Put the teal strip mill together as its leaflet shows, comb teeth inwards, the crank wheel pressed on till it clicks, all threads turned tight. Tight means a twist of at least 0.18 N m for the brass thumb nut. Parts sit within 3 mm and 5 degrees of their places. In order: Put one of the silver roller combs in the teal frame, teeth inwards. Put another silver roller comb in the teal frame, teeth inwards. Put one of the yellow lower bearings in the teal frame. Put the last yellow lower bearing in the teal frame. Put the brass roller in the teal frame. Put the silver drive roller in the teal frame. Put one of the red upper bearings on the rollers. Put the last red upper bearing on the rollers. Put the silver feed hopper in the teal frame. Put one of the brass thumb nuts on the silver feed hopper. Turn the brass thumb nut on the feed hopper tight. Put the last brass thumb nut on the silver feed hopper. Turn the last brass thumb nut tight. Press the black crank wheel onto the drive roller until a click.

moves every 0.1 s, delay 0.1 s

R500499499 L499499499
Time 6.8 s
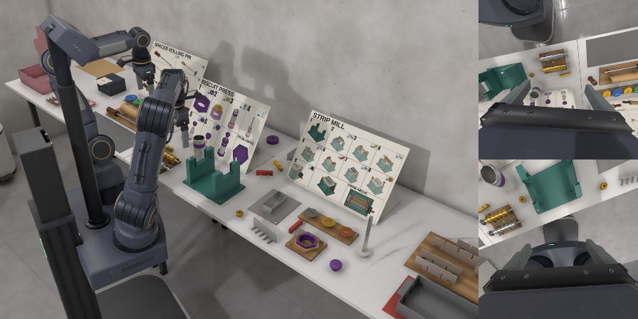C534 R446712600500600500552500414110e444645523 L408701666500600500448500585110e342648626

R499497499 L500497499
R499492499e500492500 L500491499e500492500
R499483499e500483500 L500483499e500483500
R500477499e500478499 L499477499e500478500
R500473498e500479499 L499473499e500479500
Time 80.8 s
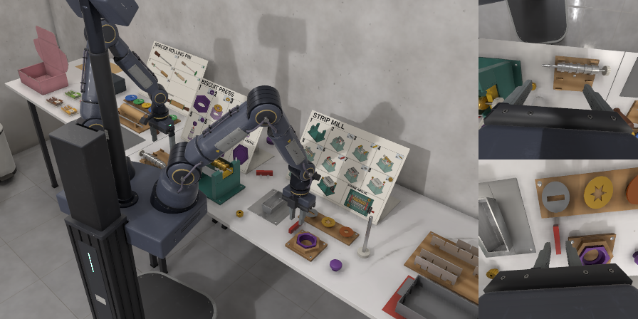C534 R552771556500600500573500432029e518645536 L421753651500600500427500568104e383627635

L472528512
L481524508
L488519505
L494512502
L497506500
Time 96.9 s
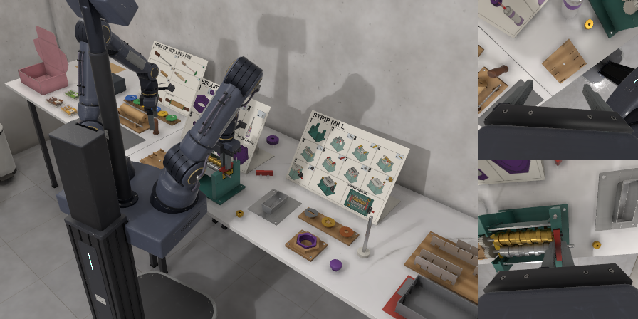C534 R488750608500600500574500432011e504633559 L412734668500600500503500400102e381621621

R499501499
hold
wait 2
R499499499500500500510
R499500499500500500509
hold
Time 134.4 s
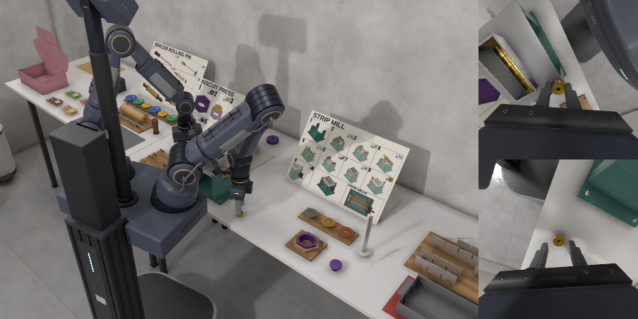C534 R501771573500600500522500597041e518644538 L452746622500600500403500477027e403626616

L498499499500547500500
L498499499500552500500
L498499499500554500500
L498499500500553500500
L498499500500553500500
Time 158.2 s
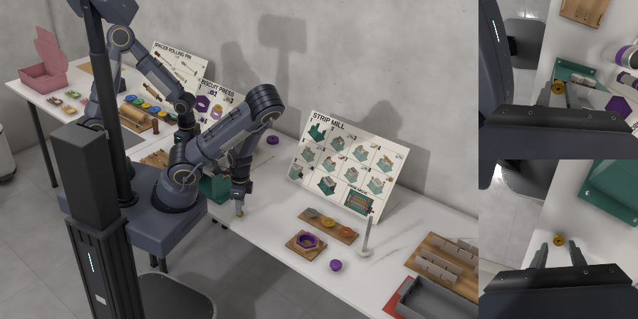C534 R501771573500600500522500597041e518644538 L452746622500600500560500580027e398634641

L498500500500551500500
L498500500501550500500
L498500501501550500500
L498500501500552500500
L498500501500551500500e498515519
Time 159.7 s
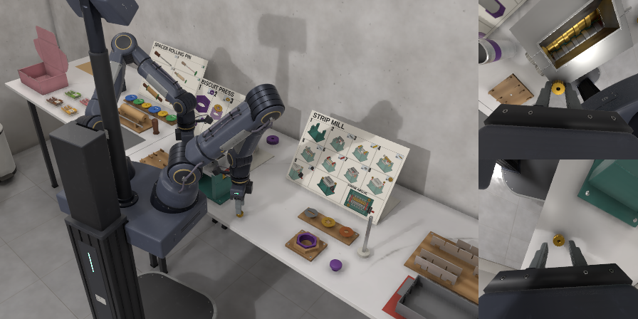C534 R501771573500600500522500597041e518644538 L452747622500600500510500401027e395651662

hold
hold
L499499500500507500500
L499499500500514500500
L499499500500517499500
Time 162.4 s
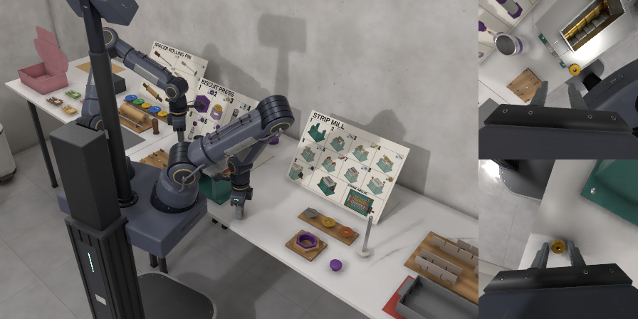C534 R501779573500600500522500597030e526654540 L443735633500600500513500401040e377644661

L468499534500461500500
L468498534500461500500
L469498534500462501500
L469499534500462501500
L470500532500463500500
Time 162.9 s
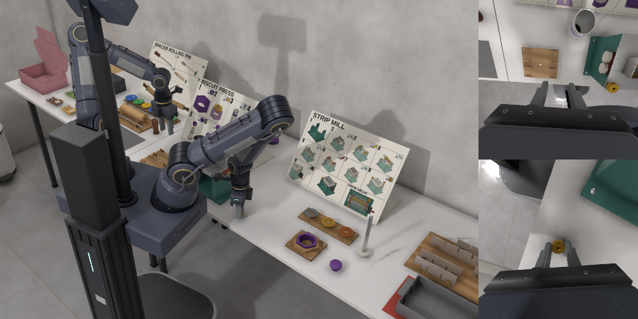C534 R501779573500600500522500597027e526654540 L426735652500600500577500437040e358637652

L472500530501465500500
L476499526501471500500
L482499519500479500500
L489499511500488500500
L495499504500494500500
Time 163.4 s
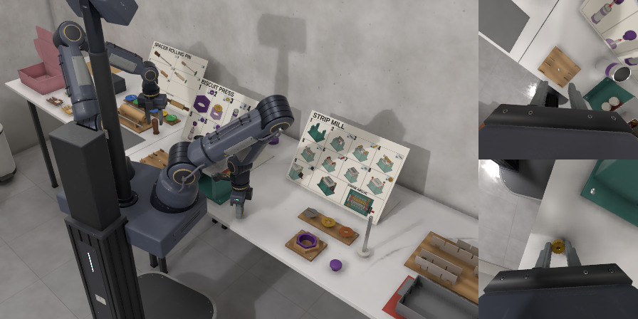C534 R501779573500600500522500597027e526654540 L413735667501600500600499490040e351634645

hold
L499499500
hold
hold
R499496500
R499492500
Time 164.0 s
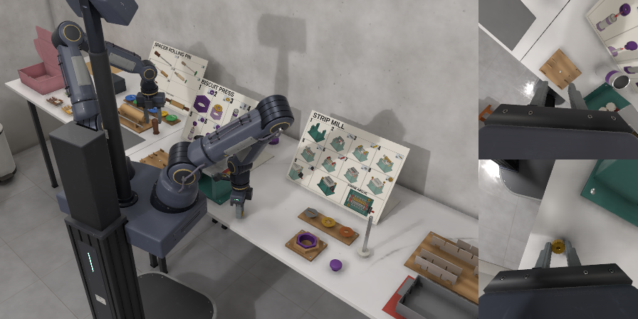C534 R501779573500600500522500597027e526654540 L412734669501600500600499496040e350633644

R499483499
R500474499
R499465500
R499459502500498500500
R499456508500492500500
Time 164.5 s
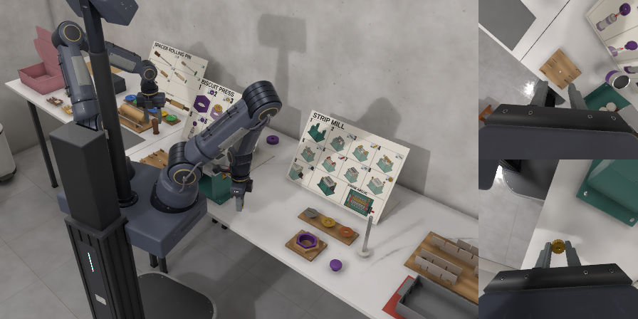C534 R501770573500600500522500597027e513640538 L412734669500600500600500495040e350633644

R498457517500486500500
R497461528500478501500
R496464537500470501500
R495470543500465501500
R495474546500463500500e525512508
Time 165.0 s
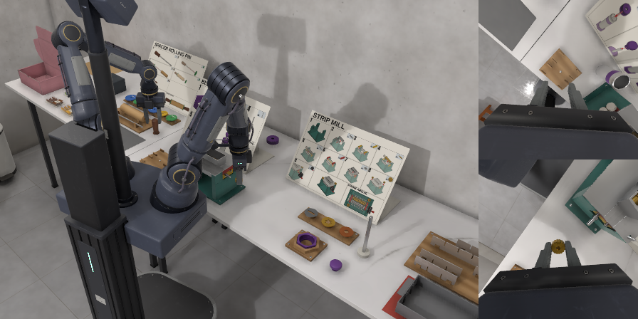C534 R500745585501600500489500599027e493627535 L412734669500600500600500495040e350634644

R496481547500462500500
R497488548500461500500
R496496544501465500500
R496502537501470500500
R497506525500479500500
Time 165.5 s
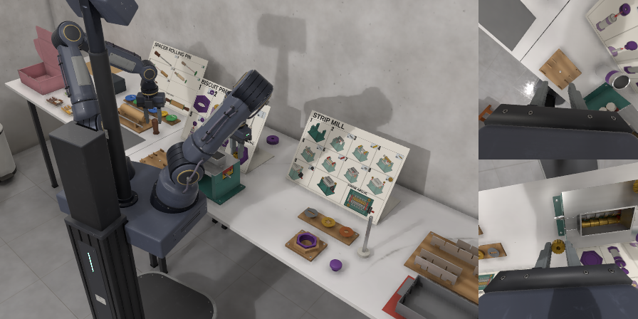C534 R499736609500600499431501572027e512638545 L412734669500600500600500495040e350633644

R498509515500487500500
R499508507501494500500
R500505501
R499503499
R499500499500500500500
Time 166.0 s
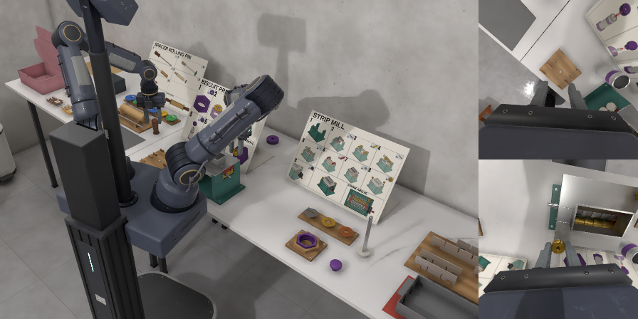C534 R498740619500600500413500549027e519644553 L412734669500600500600500495040e350633644

hold
hold
R500500499
R500501500
R500502500
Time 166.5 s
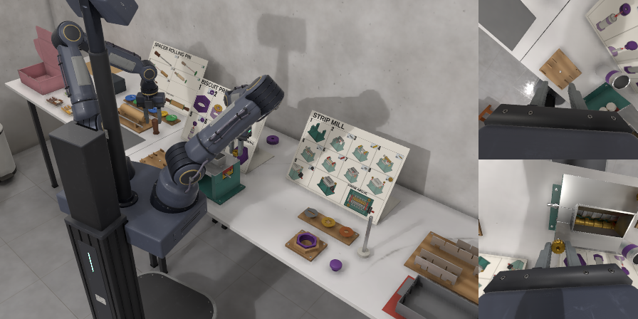C534 R498741619500600500413500549027e519645553 L412734669500600500600500495040e350633644

R500503500
R500505499
R499505499
R499505499
R499505499
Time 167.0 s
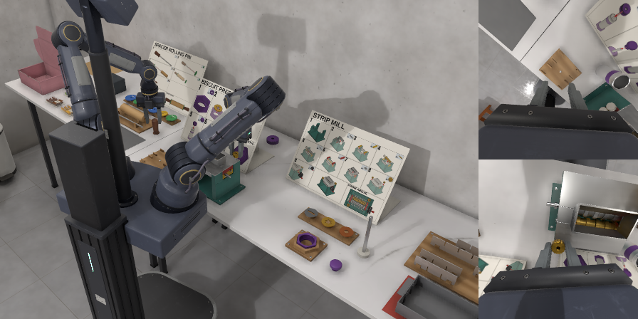C534 R498743619500600500413500549027e520646555 L412734669500600500600500495040e350633644

R500505499
R500505499
R499503499
hold
hold
R499502499500511500500
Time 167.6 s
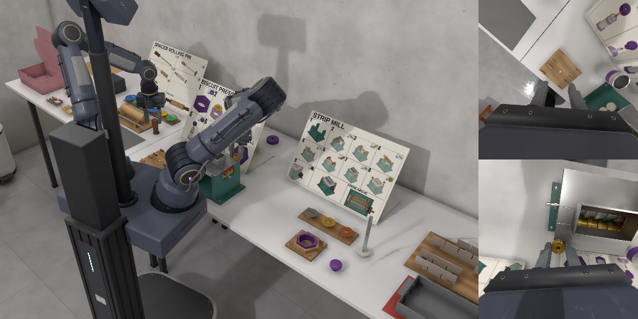C534 R498746619500600500413500549027e521647556 L412734669500600500600500495040e350633644

R500502499500524500500
R500502499500536500500
R499502499500547500500
R499502499500552500500e492493505 L500499499
R499502499500551500500
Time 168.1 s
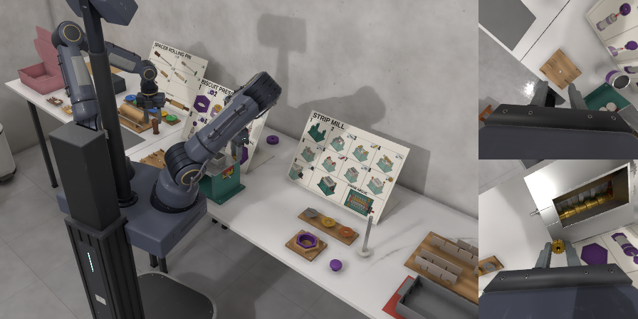C534 R498746619500600500458500591027e517644557 L412734669500600500600500495040e350633644

R499501499500551500500
R499501499500551500500
R499501500500553500500
R499501500500553500500
R499501500501552500500e493495504
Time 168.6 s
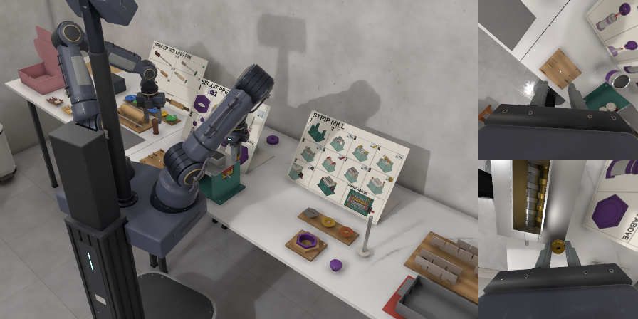C534 R498746619500600500552500586026e512639559 L412734669500600500600500495040e350633644

R499501500501552500500
R499501500500553500500
R499501500500553500500
R500501500501553500500
R500501500501553500500
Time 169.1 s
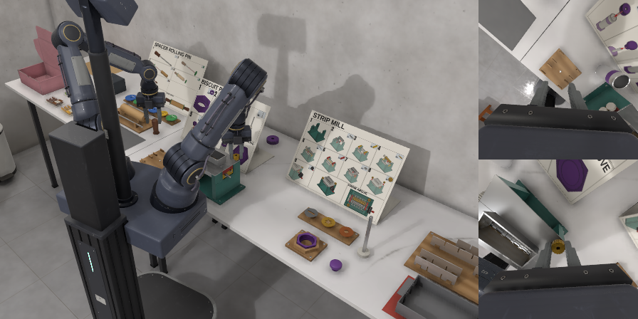C534 R498746619500600500600500505026e507635561 L412734669500600500600500495040e350633644

R500501500501552500500
R500501500501553500500
R500501500500552500500e494497505
R500501500500552500500
R500501500501551499500
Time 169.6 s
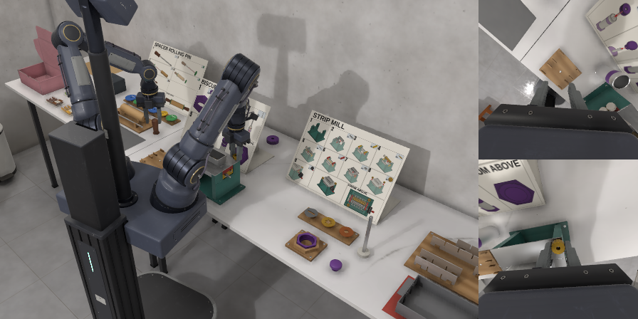C534 R498746619500600499559500419026e502632564 L412734669500600500600500495040e350633644

R500501500501552499500
R500501500501552500500
R500501500500552500500
R500501500500551500500
R500501500501553500500e493498504
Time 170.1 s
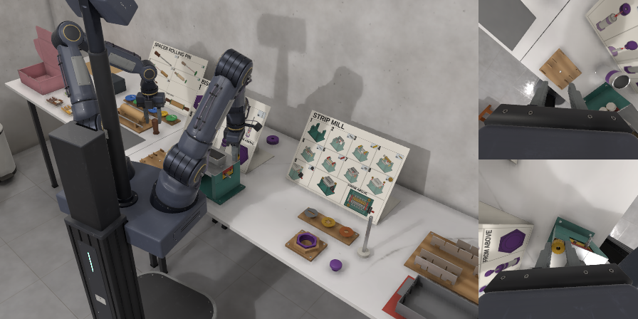C534 R498746619500600500467500406026e497630566 L412734669500600500600500495040e350633644

R500501499501553500500
R500501499501550500500
R500501499500538500500
R500501499500526499500
R500501499500519499500
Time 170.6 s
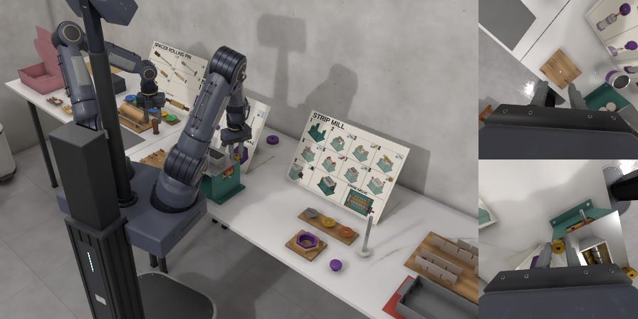C534 R498746619500600500407500462026e492628568 L412734669501600500600499495040e350633644

R500501499500517500500
R500501499500517500500
R500501499500519500500e491498507
R500501499500524500500e484496510
R499502499500529500500e476496514
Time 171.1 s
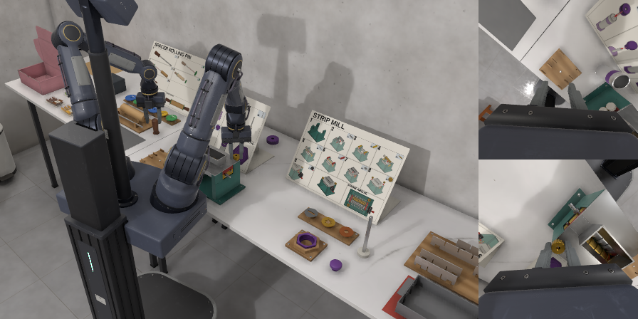C534 R498746619500600500400500496026e489627570 L412734669500600500600499495040e350633644

R499502499500531500500e466496520
R500501499500522500500e471497518
R500501499500509499500
hold
R500501499500501500500
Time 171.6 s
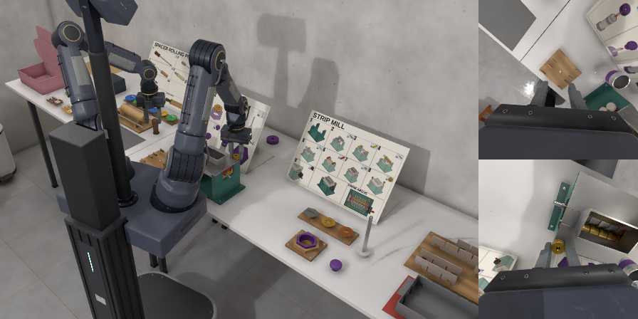C534 R498746619500600500405500532026e477625577 L412734669501600500600499495040e350633644

hold
R500499499500500500500
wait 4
R500500499500500500514
hold
hold
hold
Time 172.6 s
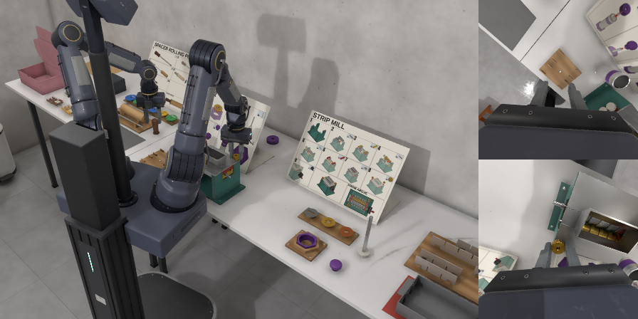C534 R498746619500600500405500532026e477625577 L412734669501600500600499495040e350633644

hold
hold
R499499499500494500500
R499500499500484500500e497500503
R499501499500471500500e496500504
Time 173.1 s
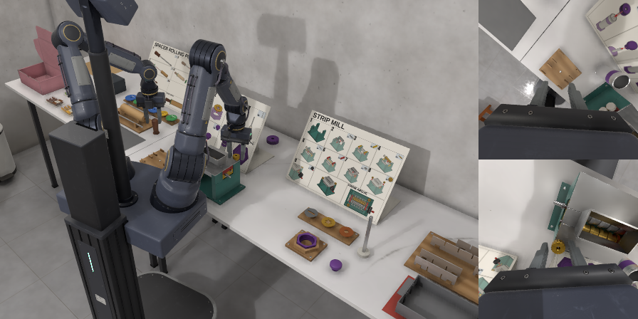C534 R498746619500600500404500529040e477625577 L412734669501600500600499495040e350633644

R499501499500458500500
R500500499500450500500
R501499499500449500500
R500499499500448500500
R499499499500448500500
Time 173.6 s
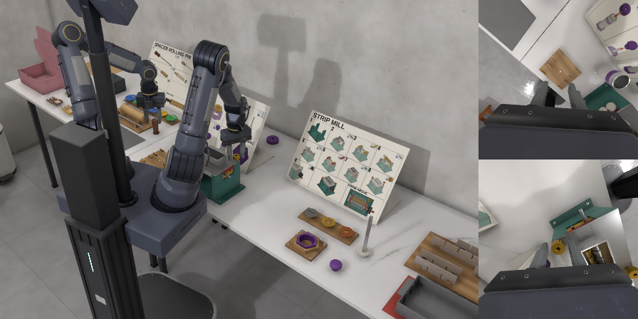C534 R498746619500600500412500453040e480626575 L412734669501600500600499495040e350633644

R499500498500448500500
R500500499500449501500
R500499499500449501500
R500499499500449500500
R500500499500448500500
